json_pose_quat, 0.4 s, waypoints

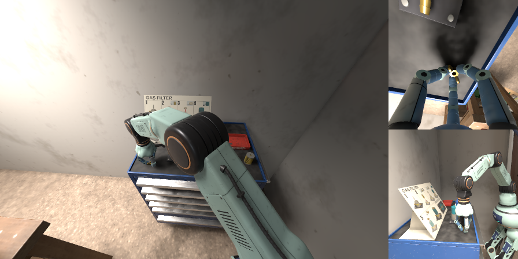R 499 344 16, 0 0 -100, -88 48 0, 13, tips 0 -13 147, 14 8 147, -13 7 147. Base. Camera 55 194 589, 75 -14 -65, -18 -98 0
{"arm": {"position": [0.499, 0.344, 0.016], "rotation": [0.000, -0.510, 0.860, 0.002], "gripper": 0.013, "thumb": [0.000, -0.013, 0.147], "index": [0.014, 0.008, 0.147], "middle": [-0.013, 0.007, 0.147]}, "base": [0.000, 0.000, 0.000]}

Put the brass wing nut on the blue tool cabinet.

{"arm": {"rotation": [0.000, -0.510, 0.860, 0.001], "gripper": 0.042, "thumb": [0.000, -0.032, 0.146], "index": [0.030, 0.017, 0.147], "middle": [-0.028, 0.017, 0.146]}}
